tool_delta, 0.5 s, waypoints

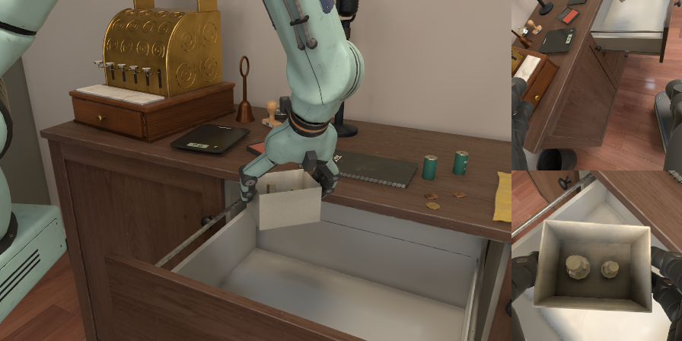R 51 346 731, -14 85 51, 96 0 28, 109, tips 0 -69 176, 15 63 178, -15 63 178. L -591 105 869, 75 65 13, -10 30 -95, 152, tips 0 92 177, 15 -91 178, -15 -91 178. Camera 645, 0 39 92, 100 0 0

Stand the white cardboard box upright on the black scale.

R668465510492501514485t500509500i500493500m500493500 L500500500
